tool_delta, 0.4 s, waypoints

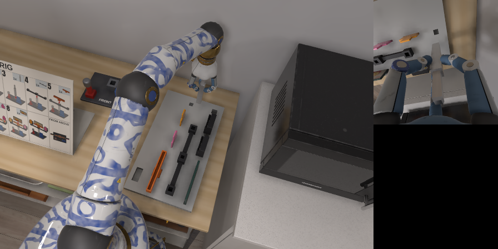R 122 851 646, 1 100 1, 88 -1 47, 20, tips 0 -16 146, 15 9 146, -17 10 146. Base. Camera 1018, 7 87 49, 100 -8 0

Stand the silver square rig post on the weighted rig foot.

R561422481501500502486t500508497i492494496m508494496 B500500500
